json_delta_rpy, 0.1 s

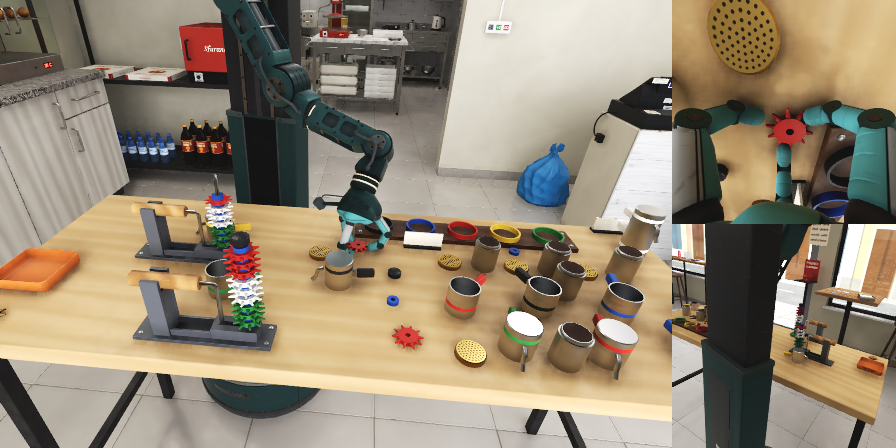R 223 404 -1, 0 0 -100, -97 23 0, 49, tips 0 -33 138, 28 16 137, -29 17 137. Base. Camera 967 594 521, -82 -27 -51, -33 94 3

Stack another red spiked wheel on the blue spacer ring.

{"arm": {"grip": 0.28, "thumb": {"thumb_x": 0.0, "thumb_y": 3.0, "thumb_z": 0.1}, "index": {"index_x": -1.9, "index_y": -1.0, "index_z": 0.1}, "middle": {"middle_x": 2.0, "middle_y": -2.0, "middle_z": 0.0}}}
